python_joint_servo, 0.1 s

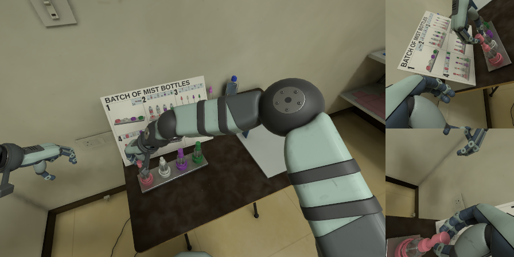R joints 117 -7 61 91 25 -5 -49, 434 182 154, -2 0 -100, 39 92 -1, 13, tips 13 26 104, 20 51 105, 6 51 105, -8 36 47. L joints 154 99 56 121 83 -10 -92, 379 383 211, -1 0 -100, -87 50 1, 49, tips 12 -8 104, 20 -70 105, 5 -70 105, -8 -34 55. Torso joints 665. Base. Head 0 48. Camera 132 3 660, 67 0 -74, 0 -100 0
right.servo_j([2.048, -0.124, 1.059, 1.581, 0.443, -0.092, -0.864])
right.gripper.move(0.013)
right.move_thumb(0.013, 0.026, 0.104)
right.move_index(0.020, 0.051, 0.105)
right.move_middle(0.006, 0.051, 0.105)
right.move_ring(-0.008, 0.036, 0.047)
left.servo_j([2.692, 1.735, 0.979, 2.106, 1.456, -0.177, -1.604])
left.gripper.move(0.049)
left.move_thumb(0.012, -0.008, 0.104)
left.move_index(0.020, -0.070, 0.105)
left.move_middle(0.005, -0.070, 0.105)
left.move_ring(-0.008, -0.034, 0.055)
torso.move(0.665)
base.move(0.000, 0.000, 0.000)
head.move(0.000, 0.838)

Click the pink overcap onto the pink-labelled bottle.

right.servo_j([2.038, -0.128, 1.051, 1.581, 0.436, -0.081, -0.867])
right.gripper.move(0.000)
right.move_thumb(0.015, 0.042, 0.098)
right.move_index(0.019, 0.044, 0.103)
right.move_middle(0.005, 0.045, 0.102)
left.gripper.move(0.050)
